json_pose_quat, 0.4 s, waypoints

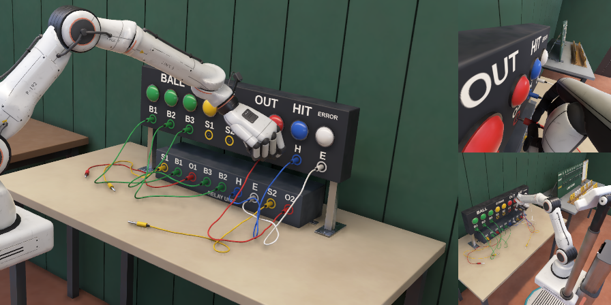R 778 -321 193, 44 2 -90, 3 -100 -1, 0, tips 26 50 155, 26 78 157, 10 64 89, -15 61 79, -32 60 72. Base. Camera -699 -1235 755, 78 55 -30, 60 -80 7
{"arm": {"position": [0.778, -0.321, 0.193], "rotation": [0.007, -0.974, -0.014, -0.225], "gripper": 0.000, "thumb": [0.026, 0.050, 0.155], "index": [0.026, 0.078, 0.157], "middle": [0.010, 0.064, 0.089], "ring": [-0.015, 0.061, 0.079], "little": [-0.032, 0.060, 0.072]}, "base": [0.000, 0.000, 0.000]}

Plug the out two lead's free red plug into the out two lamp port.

{"arm": {"position": [0.795, -0.321, 0.193], "rotation": [0.007, -0.974, -0.014, -0.226], "thumb": [0.028, 0.068, 0.146], "index": [0.030, 0.060, 0.147], "ring": [-0.014, 0.061, 0.079], "little": [-0.031, 0.060, 0.072]}}
